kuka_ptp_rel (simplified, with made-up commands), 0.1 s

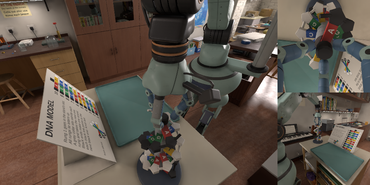R joints -15 33 64 -3 74 53, 568 152 278, 0 0 -100, 79 -61 0, 34, tips 0 -25 146, 22 12 146, -22 12 147. Torso joints 215. Base. Camera 754 290 520, -51 -62 -60, -75 66 -5

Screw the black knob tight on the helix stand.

PTP_REL {A1 -0.01, A2 -0.02, A3 0.05, A4 -0.01, A5 -0.04, A6 -11.70}
SET_index({index_x -0.2, index_y 1.0, index_z 0.0})
